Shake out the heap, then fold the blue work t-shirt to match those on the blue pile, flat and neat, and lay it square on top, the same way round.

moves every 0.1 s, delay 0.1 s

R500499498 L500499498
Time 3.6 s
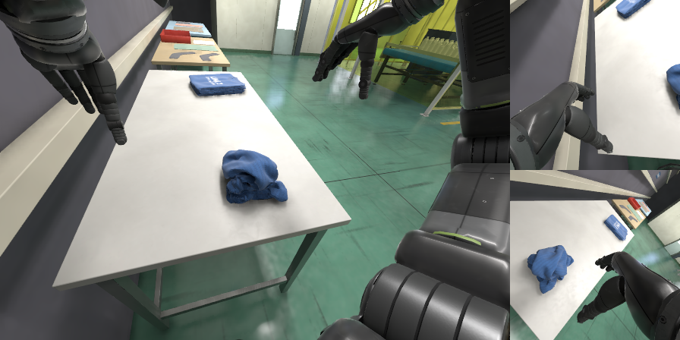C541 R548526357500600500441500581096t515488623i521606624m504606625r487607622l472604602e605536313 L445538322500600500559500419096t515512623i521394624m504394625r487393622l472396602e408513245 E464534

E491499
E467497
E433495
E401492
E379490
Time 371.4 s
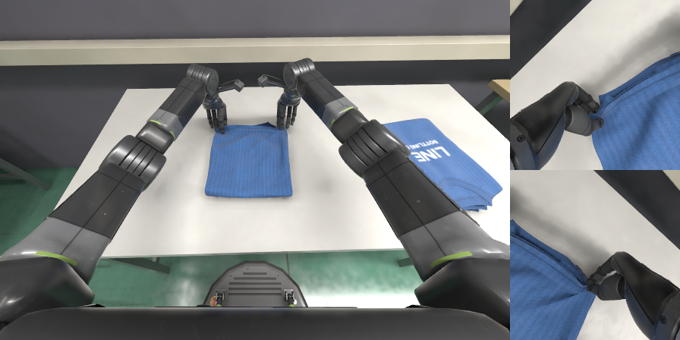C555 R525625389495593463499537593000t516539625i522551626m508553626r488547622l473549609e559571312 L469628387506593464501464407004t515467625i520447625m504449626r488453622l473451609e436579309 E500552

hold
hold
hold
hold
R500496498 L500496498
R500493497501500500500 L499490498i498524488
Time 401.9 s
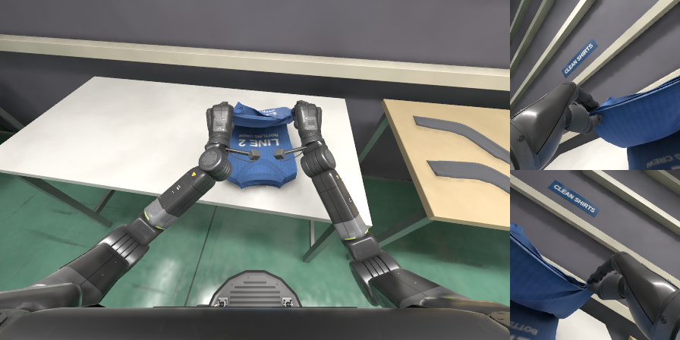C552 R534598385492548587498412548000t515541625i522551626m509554627r488547622l473549609e571624265 L479596382502548588501588452002t515462624i521444627m506447627r487453622l473451609e420615277 E500552

R500509488 L500510488
R500509488501500500500 L500510488501500500500
R499509489 L500510488
R499510490 L500510489501500500500
R500510490 L499510490
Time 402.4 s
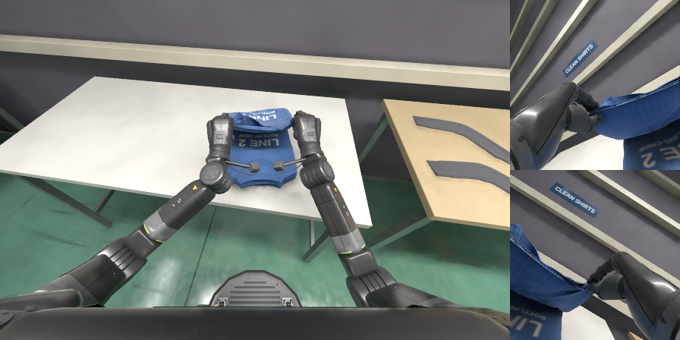C552 R534603379492547588498412547000t515541625i522551626m509554627r488547622l473549609e568627257 L479602376502547588501588453002t515462624i521444627m506447627r487453622l473451609e419619271 E500552

R500510490 L499511490
R500511491501500500500 L499511490
R500511491 L499512491
R499511491 L499512491
R499510491 L499512491e497502493
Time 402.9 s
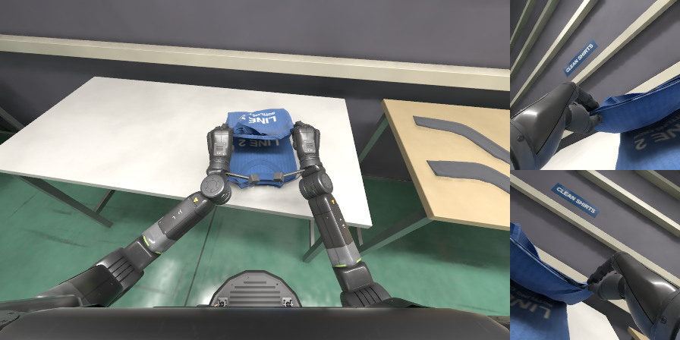C552 R534609375492546588498411546000t515541625i522551626m509554627r488547622l473549609e563629250 L478609371502547588501588453002t515462624i521444627m506447627r487453622l473451609e418621266 E500552

R500511492 L499511491
R500511492 L500512491
R500511491 L500512491
R500511491 L499512491
R500511492 L499512492
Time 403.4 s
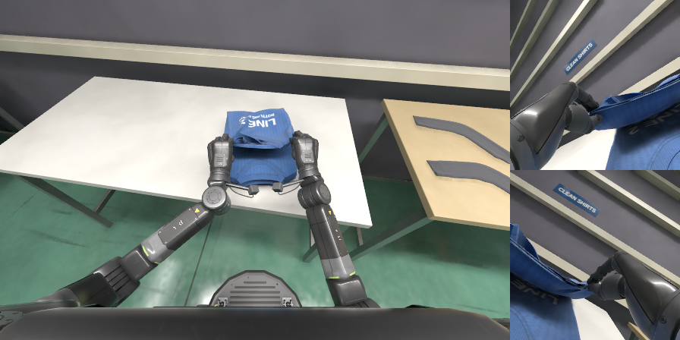C552 R534616370492546588498411546000t515541625i522551626m509554627r488547622l473549609e557631243 L478616367502547588501588453002t515462624i521444627m506447627r487453622l473451609e417622261 E500552

R499513493 L500512493
R500513494 L500513493
R500513494 L500513494
R501512494 L501512494
R501508496 L501508496
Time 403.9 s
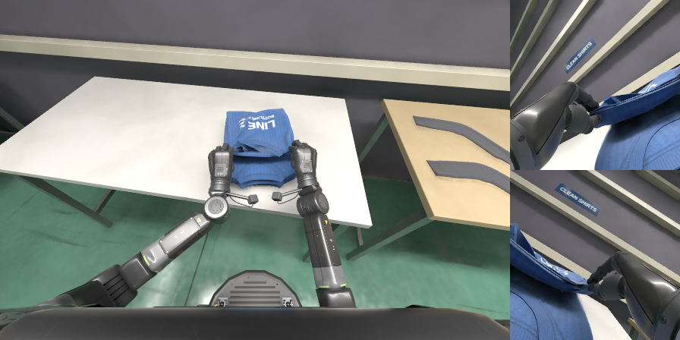C552 R534623367492546588498411546000t515541625i522551626m509554627r488547622l473549609e548630237 L478623363502547588501588453002t515462624i521444627m506447627r487453622l473451609e417623257 E500552

hold
hold
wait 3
R501499501 L501499501
hold
R501500501
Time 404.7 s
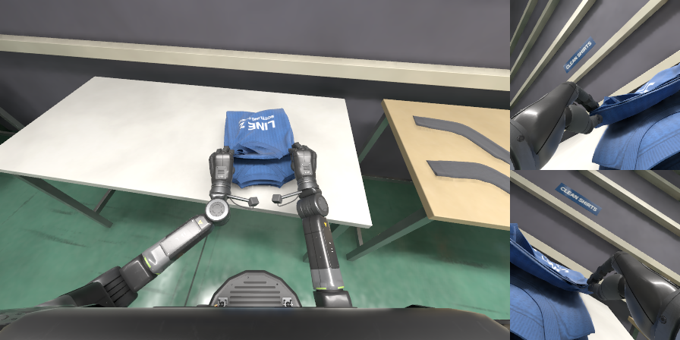C552 R534624367492546588498411546000t515541625i522551626m509554627r488547622l473549609e547630237 L478624363502547588501588453002t515462624i521444627m506447627r487453622l473451609e418623257 E500552

L500500500
hold
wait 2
R500501497 L500501498
R500502494 L500502496
R500503493 L500503495
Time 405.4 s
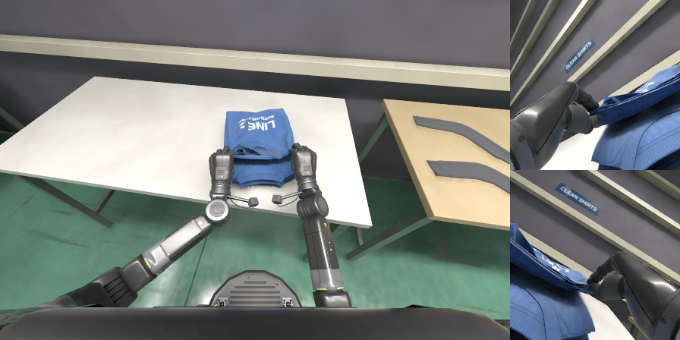C552 R534624366492546588499411546000t515541625i522551626m509554627r488547622l473549609e546630235 L478625362502547588501588453002t515462624i521444627m506447627r487453622l473451609e417624257 E500552

R500503493 L500503494
R500503493 L500503494
R500503494 L500503495
R501503494 L500503495
R501503493 L500502494
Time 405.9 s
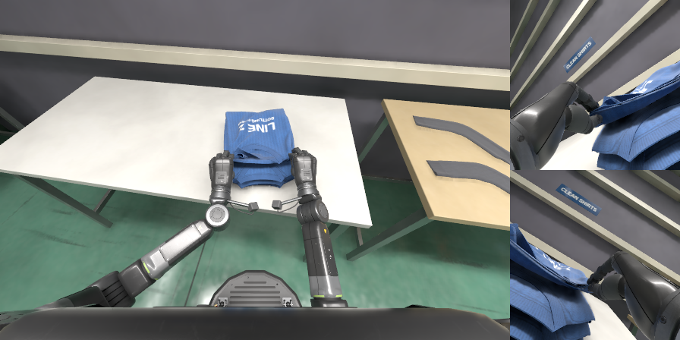C552 R534626362492546588498411546000t515541625i522551626m509554627r488547622l473549609e544630232 L478627360502547588501588453002t515462624i521444627m506447627r487453622l473451609e417624254 E500552

R500503493 L500502493e496499497
R500502494e502499494 L501502493
R501501496e504500496 L501501496
hold
hold
